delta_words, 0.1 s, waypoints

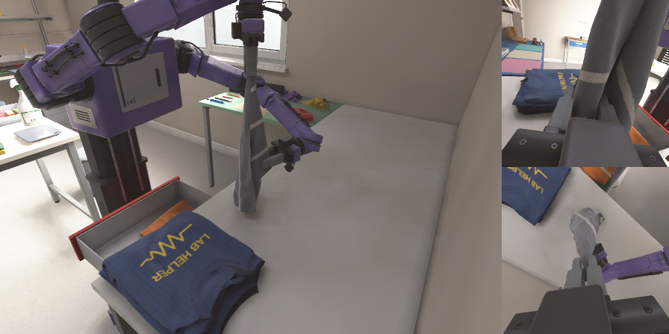R -1 153 775, 0 100 0, -21 0 98, 10. L 35 422 763, -82 5 -57, -57 0 82, 36. Base. Camera 1416, 0 50 86, 100 0 0

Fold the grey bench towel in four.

R right 0 tipaway 0 close 8 L left 2 down 3 away 1 close 12 B500500500
